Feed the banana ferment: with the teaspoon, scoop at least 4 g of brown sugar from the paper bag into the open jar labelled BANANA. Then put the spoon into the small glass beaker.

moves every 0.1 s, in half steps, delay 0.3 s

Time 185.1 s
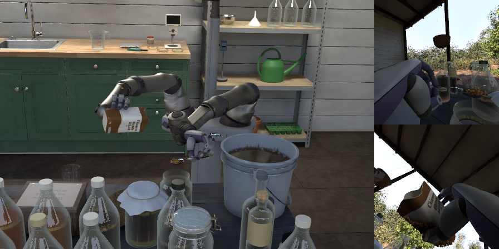C521 R444639621505511401514402490078t518501637i527597639m506593638r484596634 L515667593504562422428556541000t518459612i524442613m505463600r489472577

hold
hold
hold
hold
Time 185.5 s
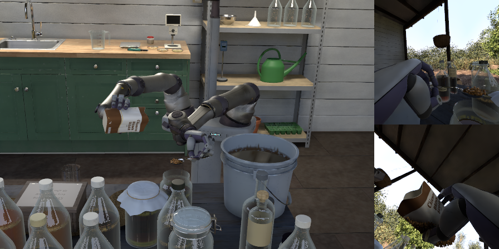C521 R444639621505511401514402490078t518501637i527597639m506593638r484596634 L515667593504562422428556541000t518459612i524442613m505463600r489472577

hold
hold
hold
hold
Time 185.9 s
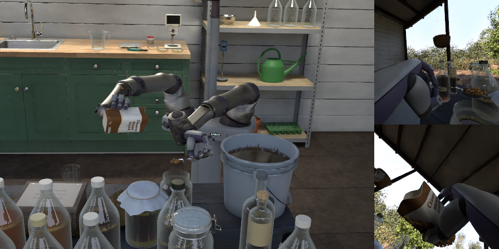C521 R444639621505511401514402490078t518501637i527597639m506593638r484596634 L515667593504562422428556541000t518459612i524442613m505463600r489472577

hold
hold
hold
hold
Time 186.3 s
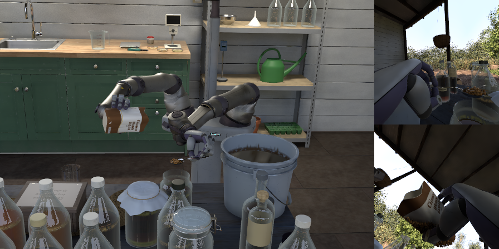C521 R444639621505511401514402490078t518501637i527597639m505593638r484596634 L515667593504562422428556541000t518459612i524442613m506463600r489472577

hold
hold
hold
hold
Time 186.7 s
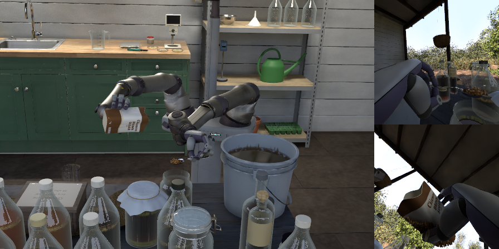C521 R444639621505511401514402490078t518501637i527597639m506593638r484596634 L515667593504562422428556541000t518459612i524442613m506463600r489472577

L501498497501502497500
L501496497500502491500
L501492497500504485500
L499490498499506478500
